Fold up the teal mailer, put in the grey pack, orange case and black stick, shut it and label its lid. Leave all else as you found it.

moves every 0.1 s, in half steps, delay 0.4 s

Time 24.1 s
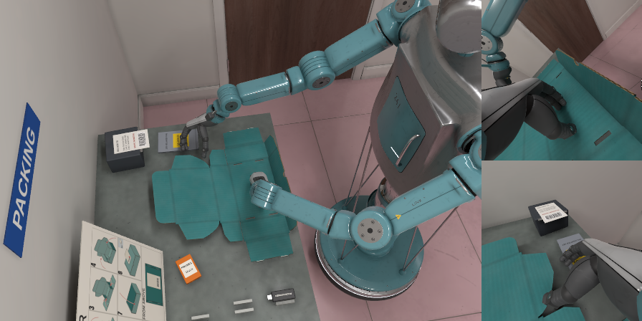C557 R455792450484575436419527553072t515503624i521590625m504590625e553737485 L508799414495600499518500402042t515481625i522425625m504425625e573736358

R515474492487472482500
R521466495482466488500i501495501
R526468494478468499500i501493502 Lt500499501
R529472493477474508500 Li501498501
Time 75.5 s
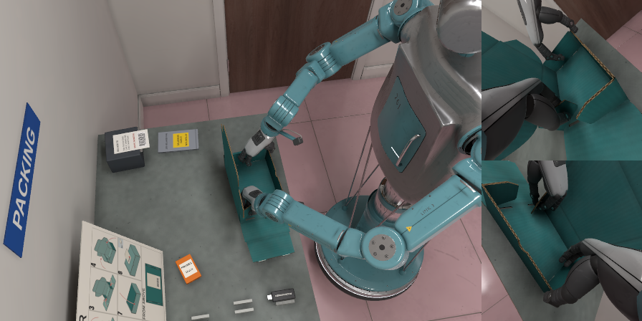C557 R509790445512597522410520462067t515505624i521587626m504587625e561746507 L501796400481598493550503413000t516458623i518446625m504448623e576730343

R494504511503510499500t501503501
R494504511
Rt502505500i500498500
Rt502513500i500493500m497496500
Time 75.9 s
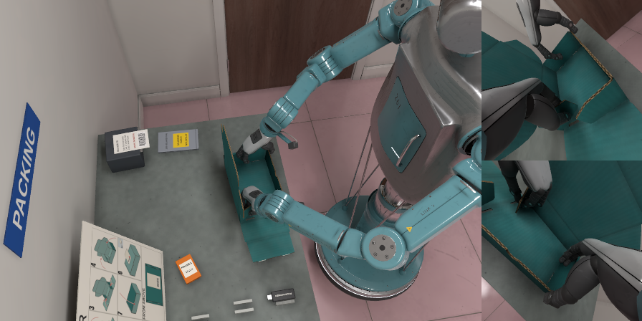C557 R508789446516597519404520479068t514504624i521587626m507588625e561747504 L501796399481598493550503413000t516458623i518446625m504448623e576730343

R494504506502494501500t502521498i500488499m497493499
R496506503501484503500t502520498i500490499
R496506500501478503500t501514498i500493499m497491499
R494504494501478503500t501508499i500498500
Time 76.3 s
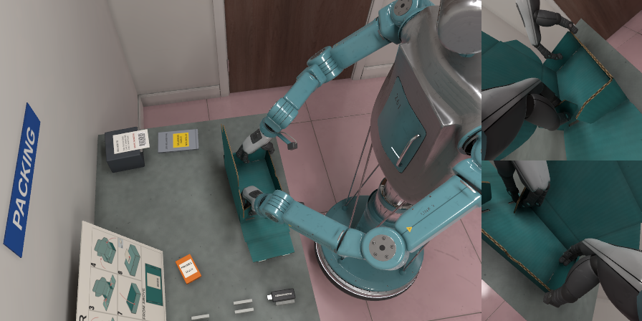C557 R508789446516597518404520479064t514507625i521584626m507588625e562747504 L501796400481598493550503413000t516458623i518446625m504448623e576730343

R489504494501486503500t500504500i500502500m499496500
R487504495500494500500t500501500i500504500
R487502500500506500500t501501500i500504501m500501501
R488502505500518500500t501501500i500503501
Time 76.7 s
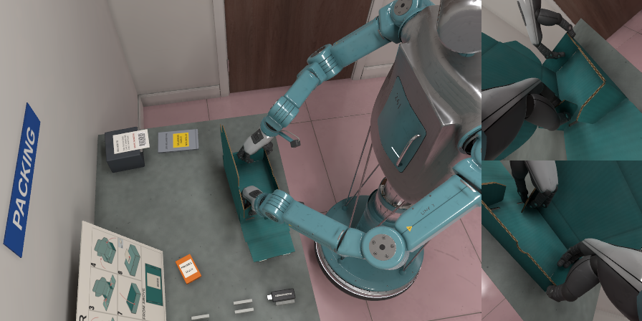C557 R508790446511597521408518464046t515515624i521574625m504580624e562746507 L501796400481598493550503413000t516458623i518446625m504448623e576730343

R493504510500524500500
R494504511500526500500t501501500i500501500m499502500
R494502508502518501500i500501500
R494502508503508499500
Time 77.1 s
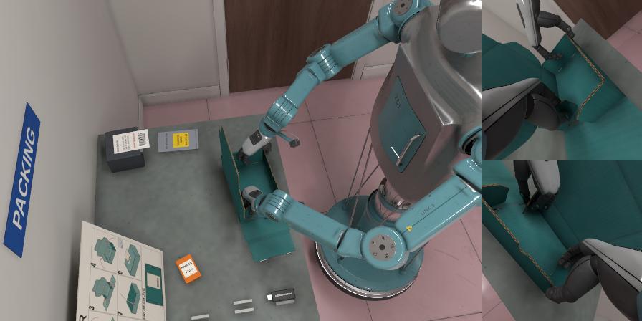C557 R507790445512597520407518468051t514512624i521579626m505579625e561746506 L501796400481598493550503413000t516458623i518446625m504448623e576730343

Rt501501500i500501500
hold
Rm499501500
R494504506502492501500t501499500i500502500m499502500e494492511 L505530496
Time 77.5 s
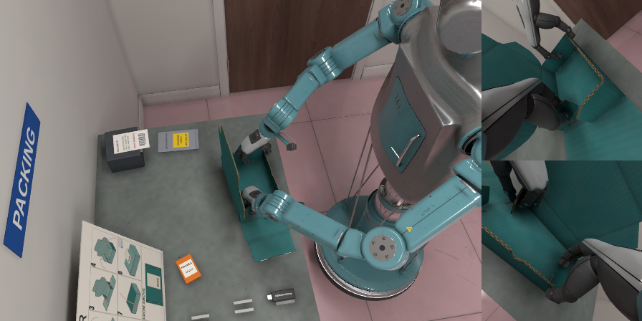C557 R506790446514597518404518479053t514512624i521580626m506580625e562747504 L501796399481598493550503413000t516458623i518446625m504448623e576731343

R493502501503480499500t501500500 L505532496
R490502497501478498500t500494500i500507500m499507501 L506534494
R486502497500484500500t500493500i500507500m498509501
R488502501500498500500t499494500m498509501
R492502507501512498500t499497500m498507500
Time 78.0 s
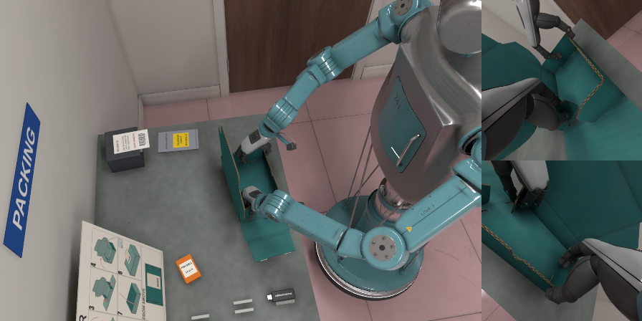C557 R506790446513597520405518474054t515511624i521581626m506580625e561746505 L500796400481598493550503413000t516458623i518446625m504448623e576730343

R493504510501518498500
R493504510500520500500
R493504510502516501500t500502500m497504500
hold
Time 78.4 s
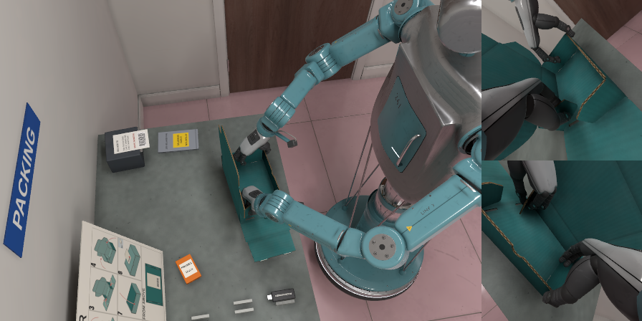C557 R505790446512597520407518469070t515503624i521588626m505588626e560745505 L500796400481598493550504414000t516458622i518446625m504448623e576731343

R492504511503504499500
Rm496503500
Rt500500501i500502500m495505500
R493502512504500493500
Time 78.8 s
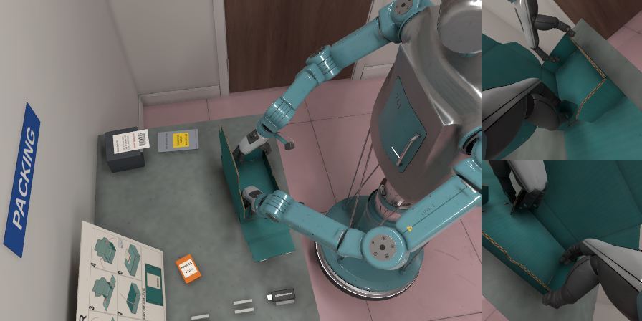C557 R505790445514597518404518477071t515503624i521588626m506590625e560746504 L500796400481598493550504414000t516458622i518446625m504448623e576731343

R494498515507498483500
R491498516509494475500m494504500
R488498514511492472500t500500499
R486500513512492470500m493501500
